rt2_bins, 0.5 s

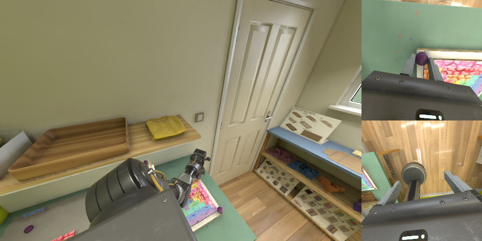R 458 -279 454, 0 0 -100, 0 -100 0, 110. L 506 551 50, 0 0 -100, -26 -97 0, 33. Base. Head 61 28. Camera 95 80 849, 43 77 -47, 87 -49 0

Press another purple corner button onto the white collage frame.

0 128 128 128 128 128 128 0 128 128 119 128 128 128 202 128 128 128 128 128
